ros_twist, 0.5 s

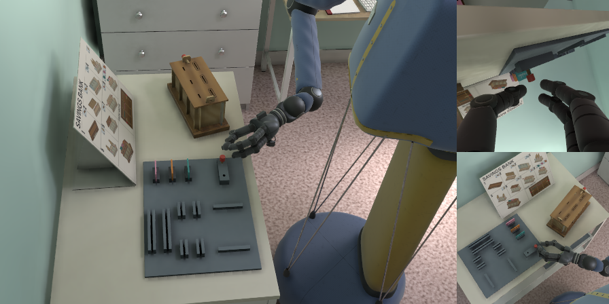R 500 88 874, 71 69 -13, -60 69 41, 23, tips 0 -23 177, 15 23 178, -15 22 178. Camera 466 1281 2110, 3 -69 -73, -99 -10 6

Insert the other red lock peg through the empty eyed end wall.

twist: {linear: {x: 0.039, y: 0.031, z: -0.024}, angular: {x: 0.01, y: -0.02, z: 0.00}}
gripper: {position: 0.023}
thumb: {thumb_x: 0.000, thumb_y: 0.000, thumb_z: 0.000}
index: {index_x: 0.000, index_y: 0.000, index_z: 0.000}
middle: {middle_x: 0.000, middle_y: 0.000, middle_z: 0.000}
